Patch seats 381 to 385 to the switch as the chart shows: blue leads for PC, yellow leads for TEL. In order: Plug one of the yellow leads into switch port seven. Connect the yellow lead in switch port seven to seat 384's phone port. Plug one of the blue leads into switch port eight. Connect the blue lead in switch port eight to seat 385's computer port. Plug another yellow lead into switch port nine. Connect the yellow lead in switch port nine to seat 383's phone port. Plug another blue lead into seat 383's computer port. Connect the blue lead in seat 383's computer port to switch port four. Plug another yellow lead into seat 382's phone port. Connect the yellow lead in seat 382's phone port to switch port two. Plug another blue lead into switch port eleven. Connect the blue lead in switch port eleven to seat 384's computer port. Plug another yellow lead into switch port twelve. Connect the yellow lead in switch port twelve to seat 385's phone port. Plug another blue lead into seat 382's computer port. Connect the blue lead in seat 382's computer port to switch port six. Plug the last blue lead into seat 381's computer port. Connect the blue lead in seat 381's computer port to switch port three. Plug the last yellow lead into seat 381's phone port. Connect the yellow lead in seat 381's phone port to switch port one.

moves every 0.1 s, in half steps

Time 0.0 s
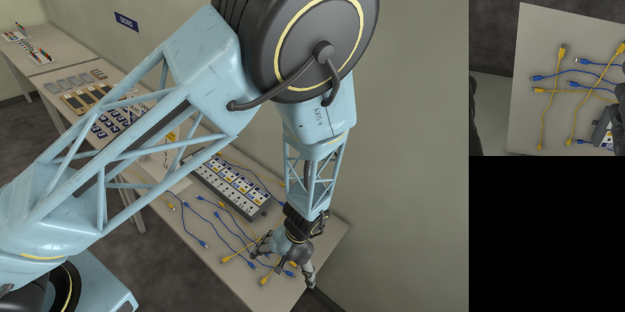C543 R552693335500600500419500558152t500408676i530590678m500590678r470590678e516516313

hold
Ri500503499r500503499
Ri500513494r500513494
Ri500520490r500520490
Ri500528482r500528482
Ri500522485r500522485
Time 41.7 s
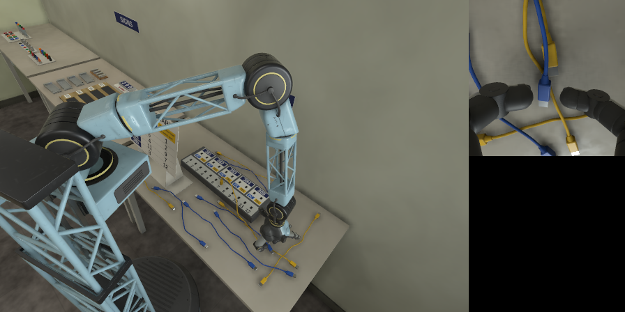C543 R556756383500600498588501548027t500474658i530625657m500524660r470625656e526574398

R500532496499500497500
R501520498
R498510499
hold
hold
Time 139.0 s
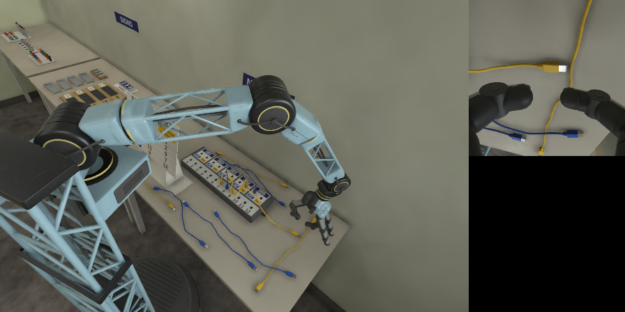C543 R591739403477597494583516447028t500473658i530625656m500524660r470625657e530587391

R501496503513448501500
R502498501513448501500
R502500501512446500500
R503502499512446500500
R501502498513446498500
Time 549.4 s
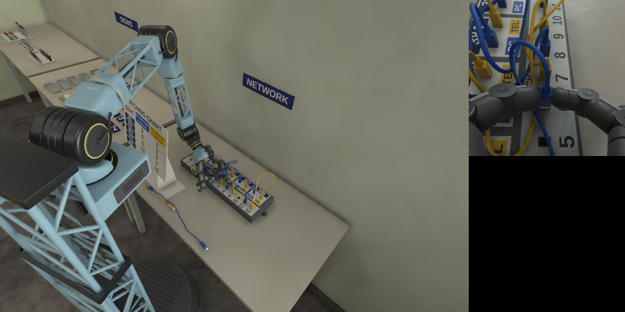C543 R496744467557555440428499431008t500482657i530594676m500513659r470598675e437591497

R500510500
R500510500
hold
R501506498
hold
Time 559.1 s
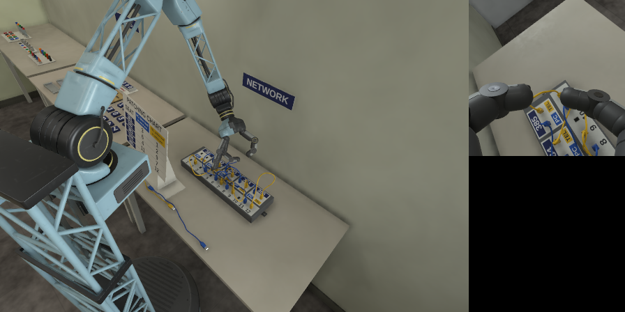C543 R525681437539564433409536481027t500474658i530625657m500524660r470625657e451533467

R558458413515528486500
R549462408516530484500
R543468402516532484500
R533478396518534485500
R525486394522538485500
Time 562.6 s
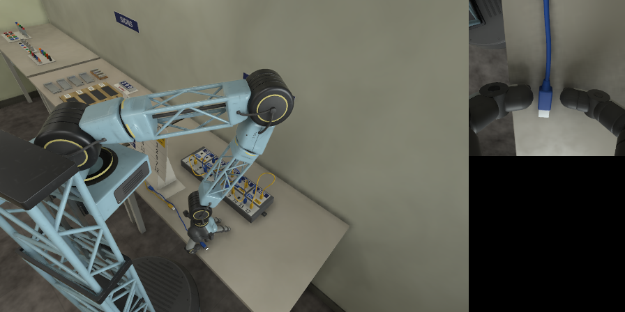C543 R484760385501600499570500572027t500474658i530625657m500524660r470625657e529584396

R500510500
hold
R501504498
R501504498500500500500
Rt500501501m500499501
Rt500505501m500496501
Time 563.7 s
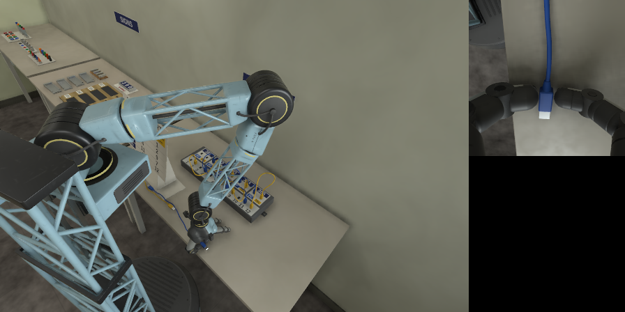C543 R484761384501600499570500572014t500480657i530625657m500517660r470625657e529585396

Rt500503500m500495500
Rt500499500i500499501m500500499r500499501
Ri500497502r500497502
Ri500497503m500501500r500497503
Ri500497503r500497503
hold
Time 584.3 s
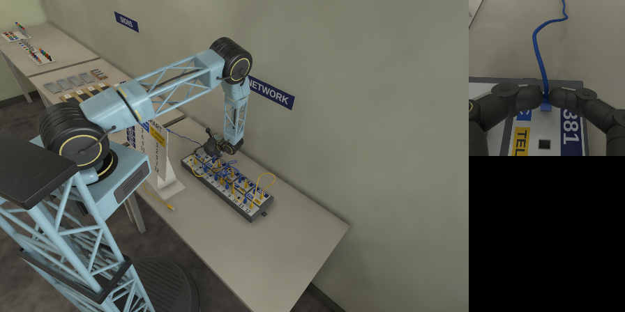C543 R471740517439560552568505573004t500484659i530624657m500511660r470624657e504586453

Rt500505499m500495500
Rt500501498m500497498
Rt500506496i500496503m500490494r500495504
Rt500510494i500493506m500484491r500493506
Rt500511493i500493506m500482489r500493506
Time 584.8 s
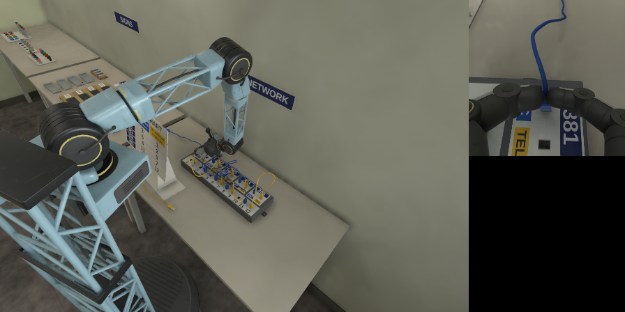C543 R471740517439560552568505573000t500486658i530620661m500510660r470620661e504586453

Rt500508496i500492506m500487493r500492506
Rt500508495i500492506m500486492r500492506
Rt500507496i500492506m500488493r500492506
Rt500509495i500492505m500486492r500492505
Rt500510494i500492505m500484490r500492505
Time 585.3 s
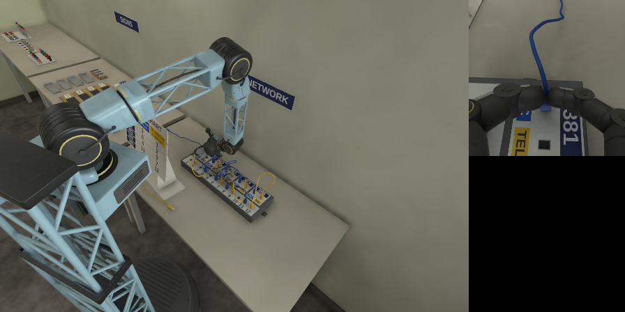C543 R471740517439560552568505573000t500486658i530608670m500509660r470608670e504586453

Rt500511493i500493504m500483489r500492505
R500502500t500512493i500493504m500481488r500492504
R500508500i500494503
R500514500i500495502r500496502
R500518500i500496502r500496502
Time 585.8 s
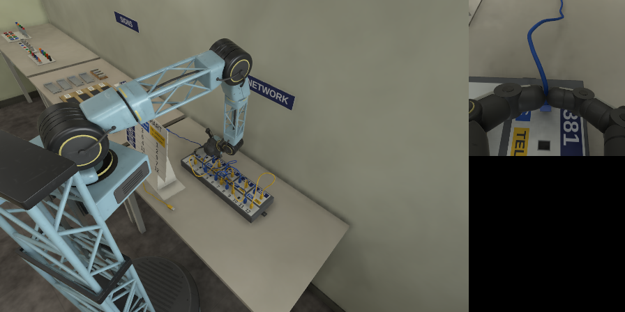C543 R471742517439560552568505573000t500486658i530599675m500509660r470599675e504587453

R500518500i500496502r500496502
R500520500
R500522500
hold
hold
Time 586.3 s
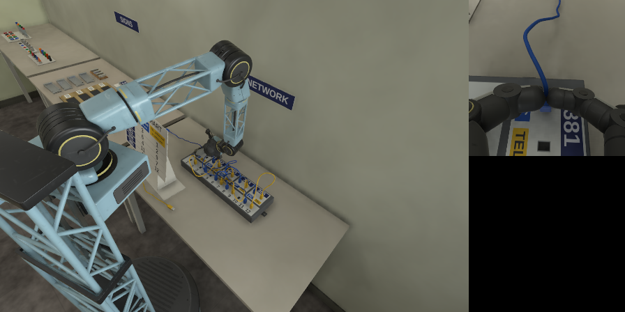C543 R471742517439560552568505573000t500486657i530596676m500509659r470595676e505589453

R501514498
R501506498
R501502498
R501498498
R501498498
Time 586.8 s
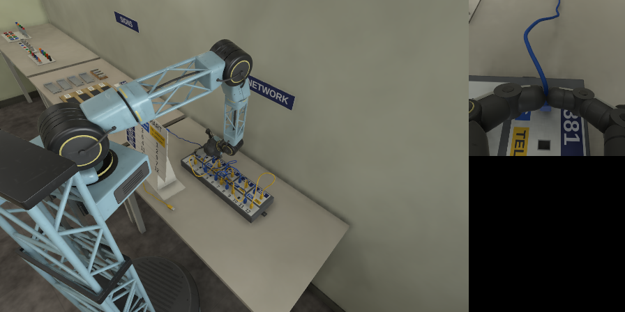C543 R471742517439560552568505573000t500487658i530596676m500509660r470595676e505588453

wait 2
Rt500510494i500502499m500484490r500502499
R500500500t500502497i500513493m500495495r500514492
Rt500493501i500523486m500507499r500522487
Rt500489502i500519488m500512500
Rt500489502i500515489m500513501r500516489
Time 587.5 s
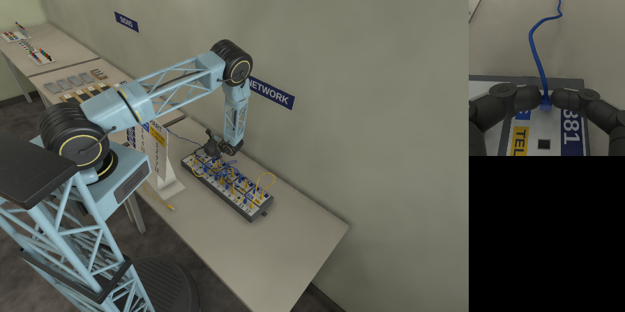C543 R471742517439560552568505573013t500480658i530616664m500517659r470616665e505588453

Rt500493500i500510491m500508501r500511491
Rt500497499
Rt500500499
hold
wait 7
R506494494t500498500m500502500
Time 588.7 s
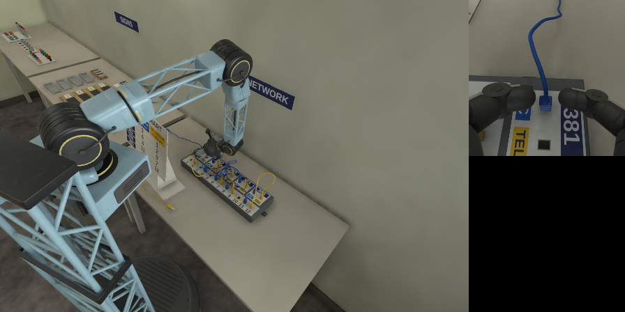C543 R471742517439560552568505573023t500476658i530624657m500522660r470625657e505588453

R514490487503500499500
R525482477505500496500
R533474471505500496500
R542450464t500499500
R543428462501500498500e500430472
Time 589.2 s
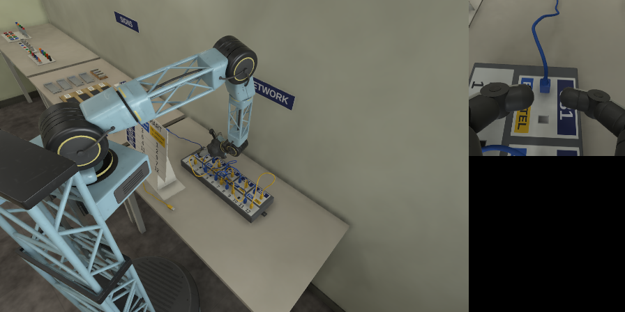C543 R478735511441560554568501573026t500475658i530624657m500524660r470625657e508581447

R533404475e483408481
R512394491501494498500
R493400505507480492500
R480412514513466486500
R475438520515454483500
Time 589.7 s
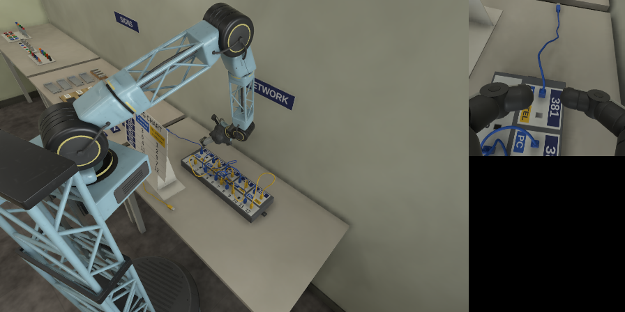C543 R481710509439561550559493581027t500474658i530624656m500524660r470625657e501558444

R473462522516448481500
R474480522517448482500
R476486521517448482500e464494537
R477492519516448481500e462496541
R476496521516448481500e463496539
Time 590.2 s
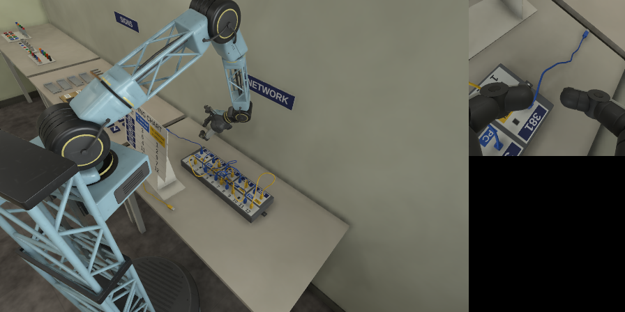C543 R474704513431567528513473595027t500474658i530624656m500524660r470625657e491554452

R475500523516448481500e463500539
R475500523516448481500e459498539
R473502526516448481500e456500539
R471504530516448481500e455502541
R469506533515448483500e452502542
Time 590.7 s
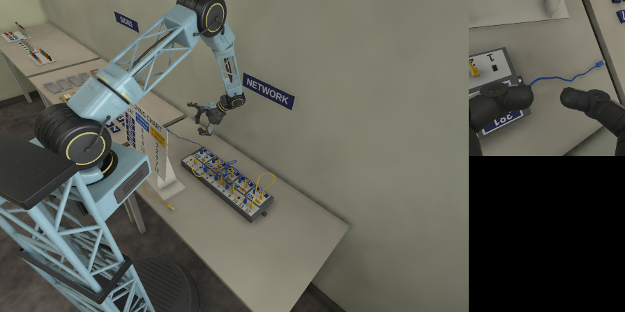C543 R467705519435576506463461584027t500474658i530624656m500524660r470625657e481554462

R467506536515448483500e450502542
R461510540516448481500e445502542
R456512544517448482500e444504541
R452514546517448482500e441506542
R451518548517448482500e439508541
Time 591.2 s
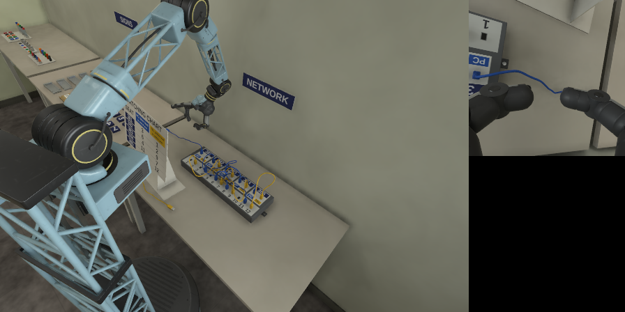C543 R458708530449585490423460550027t500474658i530624656m500524660r470625657e467555473

R452524551519448483500e440512539
R453528549519450483500
R457532546519450483500
R457534546519448483500
R457540549519448483500
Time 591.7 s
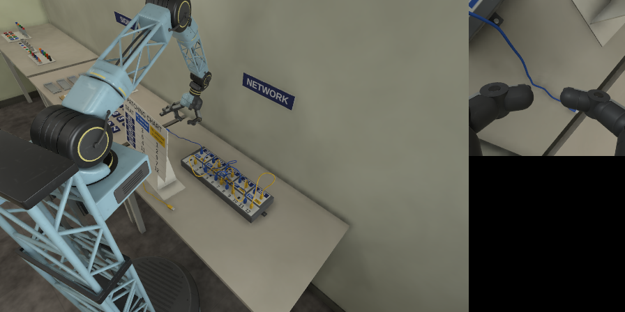C543 R446716542468594485405468502027t500474658i530624656m500524660r470625657e452560483

R457544549518448485500
R458546547518448485500
R459548546520448486500
R457548546520448486500e442530528
R456550548520448486500e440534527
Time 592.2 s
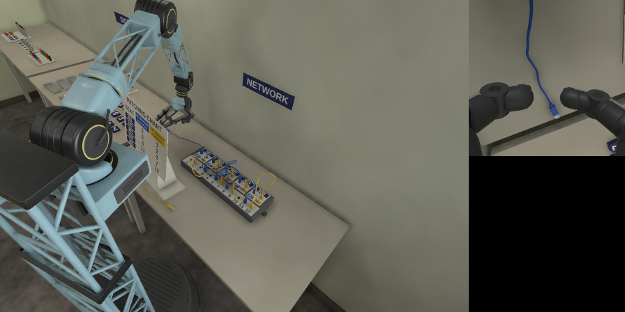C543 R436728555487599490414483452027t500474658i530624656m500524660r470625657e439569491

R448550549520448486500e441536526
R449552547519450488500e447540523
R457546538515458490500e457536519
R469540526511470493500e466532515
R483522513506484497500e482518508
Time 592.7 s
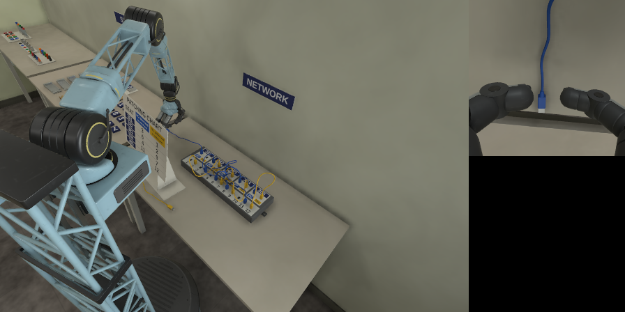C543 R424741567498600500439499420027t500474658i530624656m500524660r470625657e426579497

R492508502
R499498502
hold
hold
hold
R503500499
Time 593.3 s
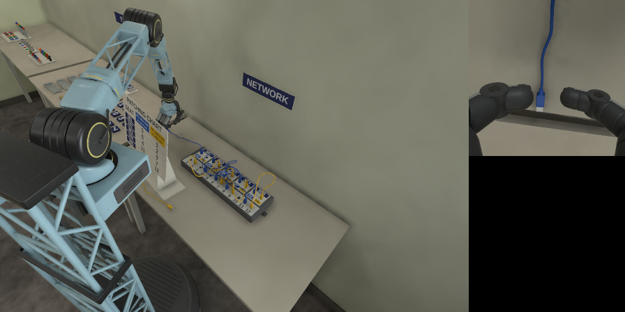C543 R423742567499600501441500419027t500474658i530624656m500524660r470625657e425580497

R505500499
hold
hold
hold
R489512510
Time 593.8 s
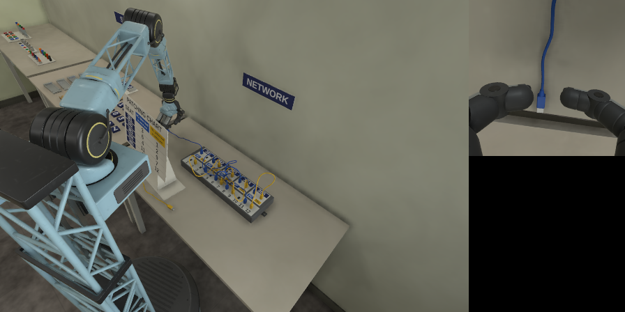C543 R424742567499600501441500419027t500474658i530624656m500524660r470625657e426580497

R476530521500502500500
R462552533500504500500
R456564539500506500500
R462568533500506500500
R475562523
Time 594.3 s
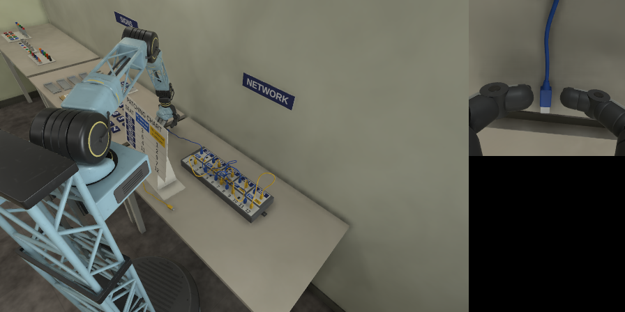C543 R415757576499600500438499422027t500474658i530624656m500524660r470625657e419597501

R487546511
R495526504503502499500
R498512499
hold
hold
R498504499t500503501m500498501
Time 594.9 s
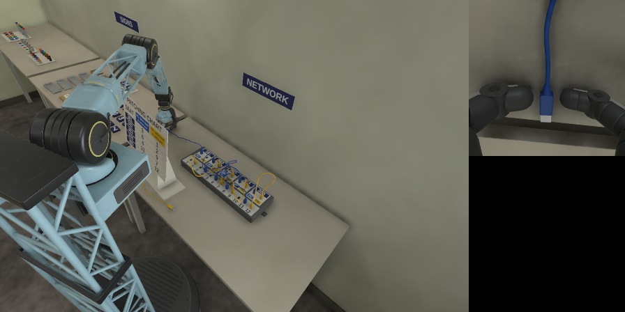C543 R413761577499600501437500422026t500474657i530624656m500523659r470625657e417603501

R498502499t500504501m500496501
Rt500504501
Rt500504501m500496501
R501502498m500496501
Rt500503500m500496500
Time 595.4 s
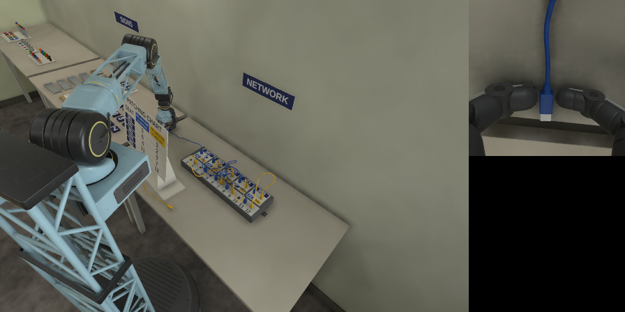C543 R413761577499600501437500422017t500479658i530624656m500519660r470625657e417603501

Rt500503500m500495500
Rt500504500m500495500
Rt500499500i500500501m500500501
Ri500499501m500501500r500498502
R501504498499500502500i500497503r500497502
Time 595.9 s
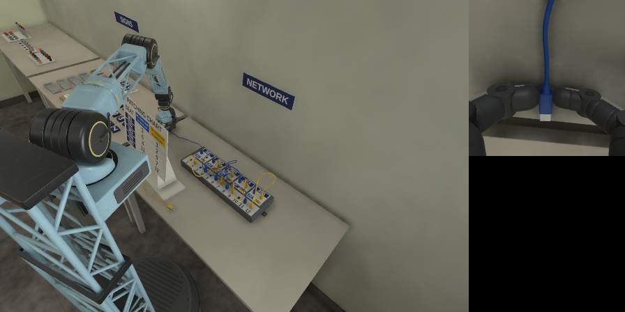C543 R413761577499600501437500422012t500480658i530626656m500515660r470625657e417603501

R501502498502498508500i500497503
R501502498507498516500r500498501
R502502497512500523500i500501499m500499500r500499501
R499502497516500528500
R499502497519498532500t500500501
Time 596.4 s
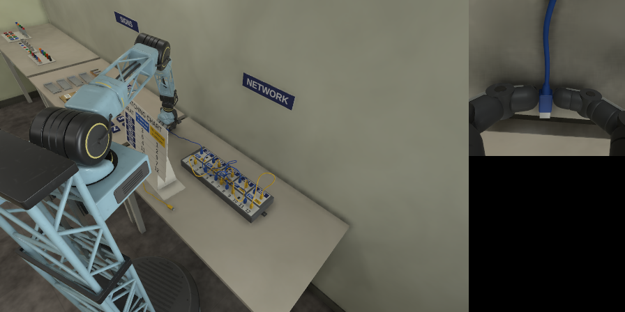C543 R413761577484598508438497422013t500480657i530622660m500516659r470621660e432602499

R499502497518500533500r500499501
R501504498516500532500
R499506497517500531500
R498506499519500532500
R498506499519502532500e625588432
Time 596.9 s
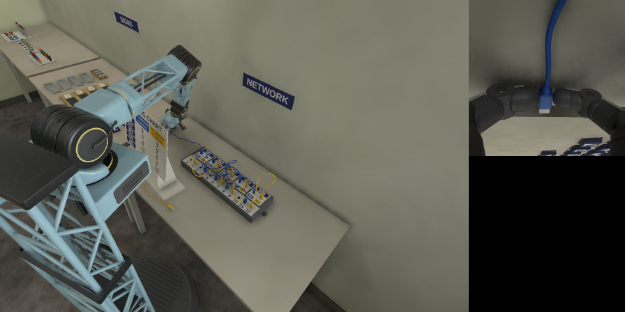C543 R412760577459589522440492421013t500480656i530622660m500516660r470620660e462611489

R498506499516502528500
R496506500514502524500e581588441
hold
R498508499
hold
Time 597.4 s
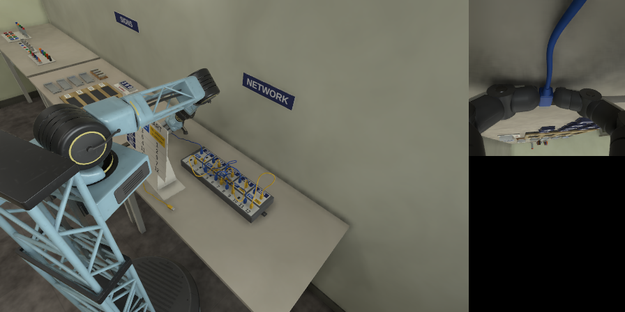C543 R412760577446579529441489420012t500481656i530622660m500516660r470620661e478625479

hold
R500510500t500500501m500497498
R500512500t500505499i500498501m500489494r500497503e509522489
R498512499t500510496i500495504m500481489r500493506e508520491
Rt500513494i500492507m500476485r500492506e507518492
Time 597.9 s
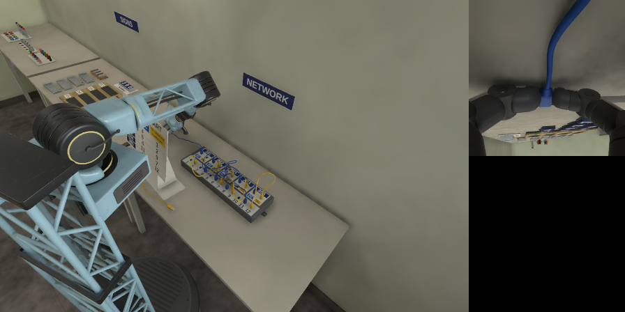C543 R412760577446579529441488420009t500482656i530622660m500514659r470619662e479627478

Ri500490508r500493505
Rt500514494i500489508m500477486r500495504
Ri500490508r500492505
R497512498i500492506
R497512498504500500500r500495503
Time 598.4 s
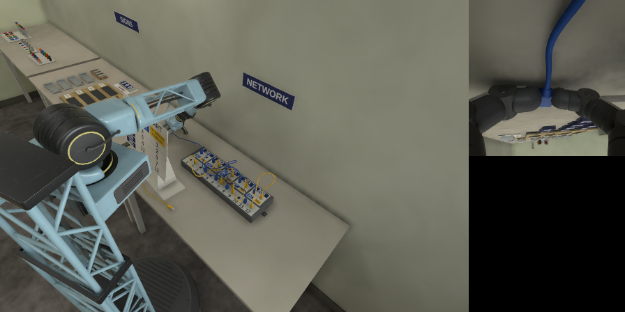C543 R412760577446579528440488421008t500482656i530620661m500514659r470606671e479628477

Rt500514493i500489508r500495503
Ri500489508r500495503
R496508500
R497488501
R501460498505498496500e523472488
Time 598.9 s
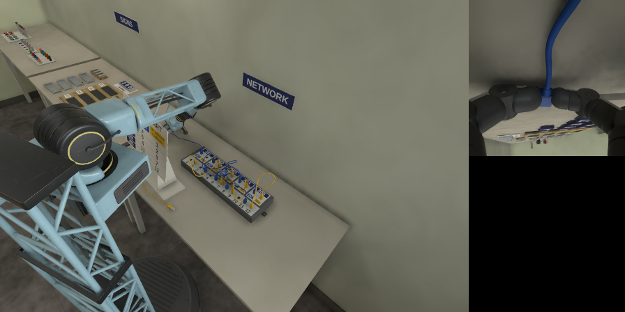C543 R412759577445579527441486420008t500483656i530613667m500514659r470601674e480628477

R518436478494490490500e518430497
R535422451480480483500e505398507
R549418443471476478500e488384516
R557424443469476477500e477388516
R559424442468480475500e469394517
